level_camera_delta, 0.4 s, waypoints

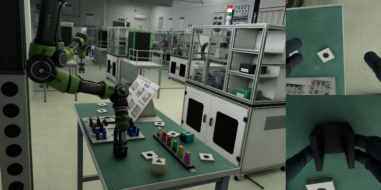R -67 489 986, 0 100 0, -35 0 94, 47, tips 0 -32 145, 12 32 147, -12 32 146. L -425 272 1730, 0 100 0, -21 0 98, 84, tips 0 52 146, 12 -50 147, -12 -50 147. Base. Camera 530, 2 24 97, 100 -7 0

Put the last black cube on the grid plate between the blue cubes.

R489458563500499500485t500513498i500490498m500490498 L500500500500500500501t500500500i500500500m500500500 B500500500
